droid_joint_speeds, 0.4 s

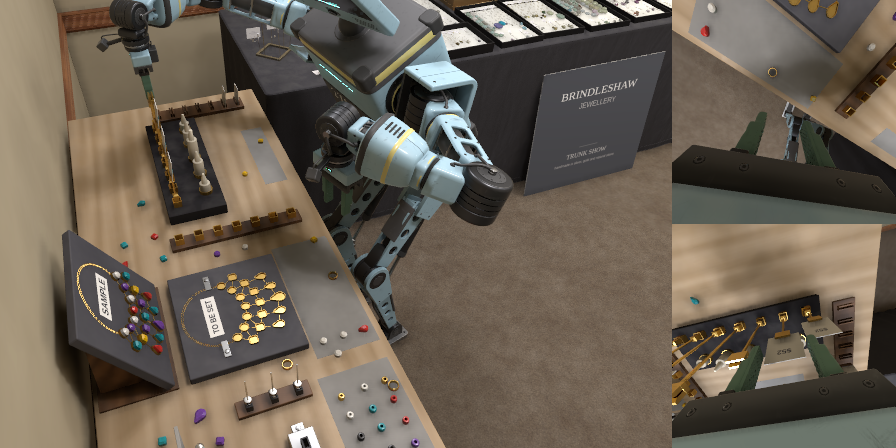R joints 139 49 -103 84 -76 95 -136, 560 -338 209, -2 0 -100, -18 -98 0, 61. L joints 125 73 -80 135 104 -101 73, 348 307 182, -1 0 -100, 16 -99 0, 48. Torso joints 394. Base. Camera 876 1131 1033, -39 -62 -68, -85 52 2

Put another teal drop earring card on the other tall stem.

[0.19, 0.07, 0.03, 0.05, 0.09, 0.19, 0.01, 0.44, 0.00, 0.00, 0.00, 0.00, 0.00, 0.00, 0.01, 0.57, 0.000, 0.000, 0.000, 0.000]
